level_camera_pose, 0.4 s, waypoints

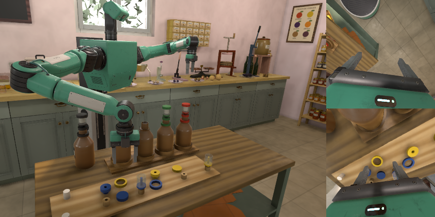R -135 464 768, 0 100 0, 98 0 22, 71. L 206 197 1582, 0 100 0, 41 0 91, 110. Base. Camera 578, 1 30 95, 100 -4 0
R466616442500600500598500522071 L551549645500600500541500591110 B500500500

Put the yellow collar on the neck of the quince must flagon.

R463631436500600500598500521071
